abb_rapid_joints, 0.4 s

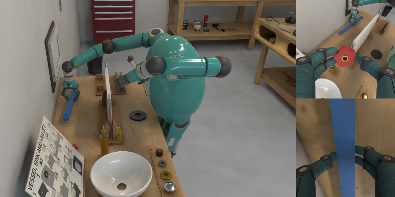R joints 83 28 -80 44 -91 76 38, 602 -154 59, 0 -1 -100, -99 11 0, 28, tips 0 -22 144, 12 22 146, -12 23 146. L joints 82 137 -70 110 -16 70 -157, 309 406 463, 45 -66 -60, -82 -57 0, 34, tips 0 26 145, 12 -24 146, -12 -26 146. Torso joints 484. Base. Camera 419 1564 1069, -16 -84 -51, -98 17 3
T_ROB_R: MoveAbsJ [83.1,28.3,-79.9,43.7,-90.8,75.6,38.3], vmax, fine, tool0;
T_ROB_R: g_MoveTo 27.7;
T_ROB_R: Set_thumb [0.0,-22.4,144.2];
T_ROB_R: Set_index [11.5,22.4,146.1];
T_ROB_R: Set_middle [-11.5,22.5,145.8];
T_ROB_L: MoveAbsJ [82.0,136.9,-69.9,109.8,-16.2,70.0,-156.6], vmax, fine, tool0;
T_ROB_L: g_MoveTo 34.1;
T_ROB_L: Set_thumb [0.0,26.2,144.8];
T_ROB_L: Set_index [11.5,-24.3,146.1];
T_ROB_L: Set_middle [-11.5,-25.6,146.4];
Set_torso [483.9];
Set_base [0.0,0.0,0.0];

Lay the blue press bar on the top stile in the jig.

T_ROB_R: MoveAbsJ [89.7,34.9,-78.5,63.3,-89.4,82.5,51.3], vmax, fine, tool0;
T_ROB_R: g_MoveTo 13.1;
T_ROB_R: Set_thumb [0.0,4.3,132.3];
T_ROB_R: Set_index [11.5,0.5,138.1];
T_ROB_R: Set_middle [-11.5,1.6,137.8];
T_ROB_L: MoveAbsJ [81.9,136.8,-69.9,109.8,-16.2,69.9,-156.6], vmax, fine, tool0;
T_ROB_L: g_MoveTo 19.0;
T_ROB_L: Set_thumb [0.0,7.8,138.7];
T_ROB_L: Set_index [11.5,-10.3,142.0];
T_ROB_L: Set_middle [-11.5,-9.6,141.4];
Set_base [-0.1,-0.1,0.0];
